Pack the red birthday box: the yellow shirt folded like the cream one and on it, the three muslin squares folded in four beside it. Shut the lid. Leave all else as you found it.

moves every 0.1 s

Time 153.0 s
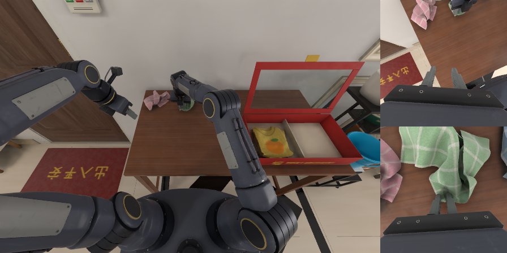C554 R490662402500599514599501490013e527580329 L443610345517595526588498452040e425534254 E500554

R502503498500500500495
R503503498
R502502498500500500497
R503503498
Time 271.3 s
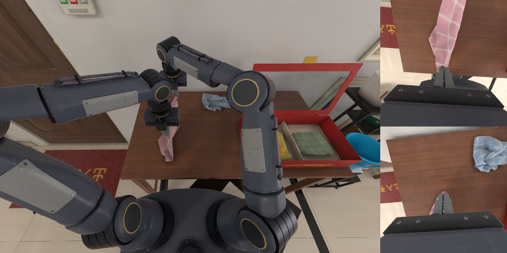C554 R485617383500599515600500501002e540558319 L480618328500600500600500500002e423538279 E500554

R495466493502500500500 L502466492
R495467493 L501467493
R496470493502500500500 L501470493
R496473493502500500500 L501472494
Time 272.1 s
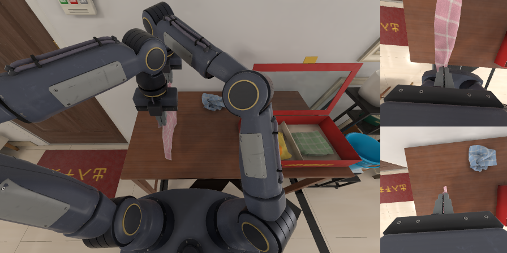C554 R481594379500598519600500501002e535553313 L480594323500600499600500500002e423535270 E500554

R497483495501500500500 L501484497
R497484496 L500485496
R499491497501500499500 L500491497
R500497498
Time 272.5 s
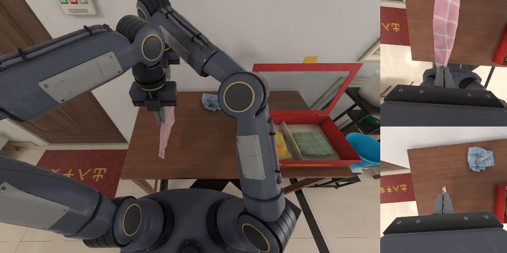C554 R480589378500598521600500501002e532553312 L480589322500600499600500500002e424535269 E500554

hold
L501499499
hold
hold
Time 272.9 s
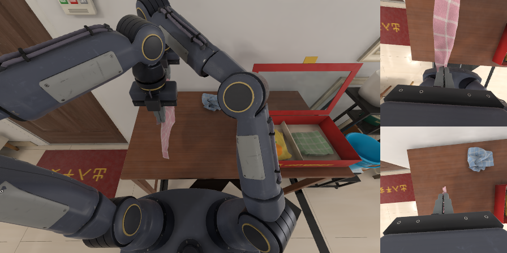C554 R480589378500598521600499501002e532553311 L480589322500600499600500500002e424535269 E500554

hold
hold
hold
hold
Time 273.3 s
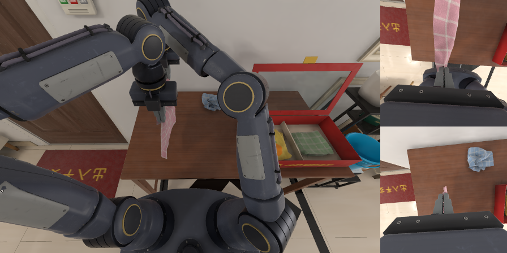C554 R480589378500598521600499501002e532553311 L480589322500600499600500500002e424535269 E500554

hold
hold
hold
hold
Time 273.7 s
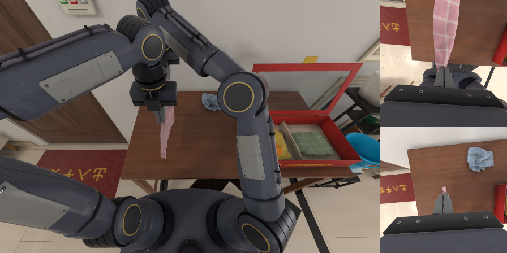C554 R480589378500598521600499501002e532553311 L480589322500600499600500500002e424535269 E500554

hold
hold
hold
hold
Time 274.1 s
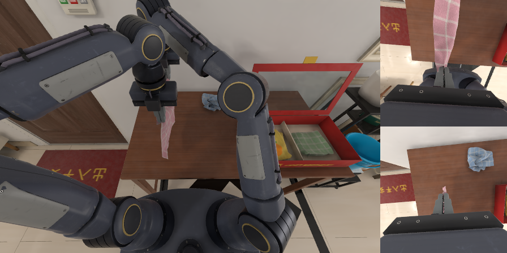C554 R480589378500598521600499501002e532553311 L480589322500600499600500500002e424535269 E500554

hold
hold
hold
hold
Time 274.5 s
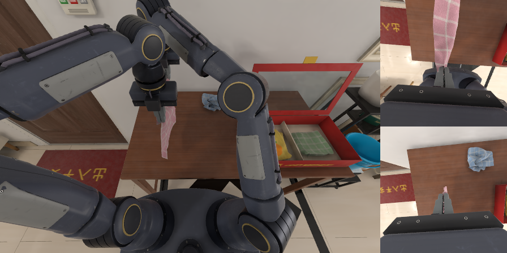C554 R480589378500598521600499501002e532553311 L480589322500600499600500500002e424535269 E500554

hold
hold
hold
hold
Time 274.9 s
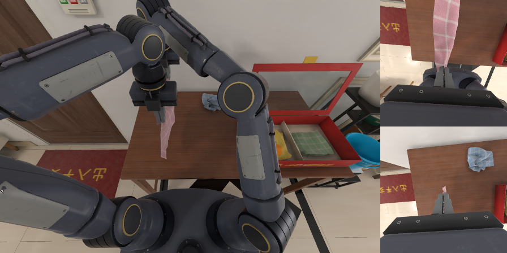C554 R480589378500598521600499501002e532553311 L480589322500600499600500500002e424535269 E500554

hold
hold
hold
hold
